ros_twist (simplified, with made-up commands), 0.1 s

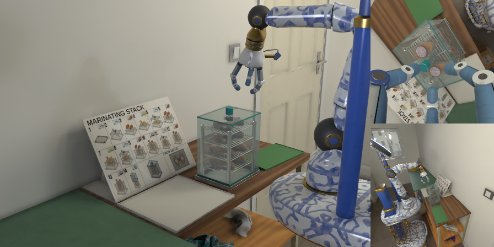R 370 24 360, 27 -16 -95, -38 89 -25, 42, tips 0 -29 147, 25 14 147, -25 15 146. Base. Camera -463 1278 704, 63 -71 -30, -75 -66 -1

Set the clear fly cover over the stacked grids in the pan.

finished: true
